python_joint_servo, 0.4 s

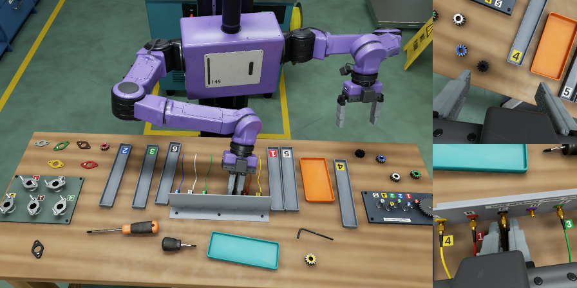R joints 104 23 79 105 -84 -110 124, 556 -59 37, 61 -23 -76, -15 -97 17, 15. L joints 105 86 107 128 -42 -122 85, 419 330 154, 37 0 -93, 0 -100 0, 94. Torso joints 565. Base. Camera 1093 -172 950, -62 7 -78, 12 99 0
right.servo_j([1.811, 0.399, 1.375, 1.828, -1.458, -1.915, 2.156])
right.gripper.move(0.015)
left.servo_j([1.832, 1.495, 1.868, 2.234, -0.740, -2.122, 1.475])
left.gripper.move(0.094)
torso.move(0.565)
base.move(0.000, 0.000, 0.000)

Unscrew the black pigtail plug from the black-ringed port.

right.servo_j([1.677, 0.658, 1.498, 2.006, -1.759, -1.531, 2.169])
left.servo_j([1.831, 1.495, 1.868, 2.234, -0.740, -2.122, 1.475])
